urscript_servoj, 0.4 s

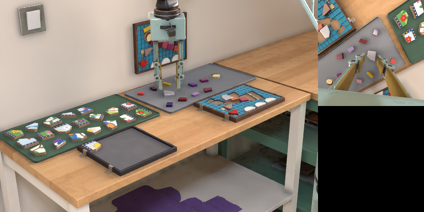R joints -6 33 107 0 41 -135, 750 74 53, -1 -1 -100, 62 78 -1, 50. Torso joints 28. Camera -598 1236 723, 71 -58 -39, -64 -76 -2
servoj([-0.1050, 0.5694, 1.8648, -0.0060, 0.7210, -2.3605])
rq_move(183)
set_torso([0.028])

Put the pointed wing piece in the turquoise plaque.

servoj([-0.1035, 0.5687, 1.8737, 0.0000, 0.6998, -2.3734])
